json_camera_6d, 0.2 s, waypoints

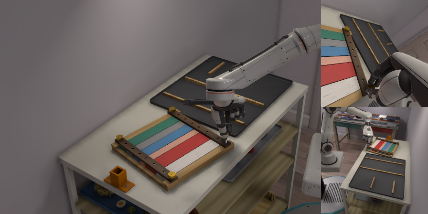R 230 89 1738, 17 84 52, 19 -54 82, 9, tips 22 52 176, 33 80 177, 8 85 178, -14 61 79, -31 59 72. Base. Camera 1132, -4 -83 -55
{"arm": {"position": [0.230, 0.089, 1.738], "rotation": [-0.968, 0.042, 0.246, 0.185, -0.541, 0.820], "gripper": 0.009, "thumb": [0.022, 0.052, 0.176], "index": [0.033, 0.080, 0.177], "middle": [0.008, 0.085, 0.178], "ring": [-0.014, 0.061, 0.079], "little": [-0.031, 0.059, 0.072]}, "base": [0.000, 0.000, 0.000]}

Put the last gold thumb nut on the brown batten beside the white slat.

{"arm": {"position": [0.232, 0.089, 1.735], "rotation": [-0.995, 0.032, 0.095, 0.062, -0.553, 0.831], "gripper": 0.000, "thumb": [0.021, 0.061, 0.173], "index": [0.032, 0.075, 0.175], "middle": [0.008, 0.077, 0.175], "ring": [-0.015, 0.061, 0.079], "little": [-0.030, 0.059, 0.072]}, "base": [0.000, 0.000, 0.000]}
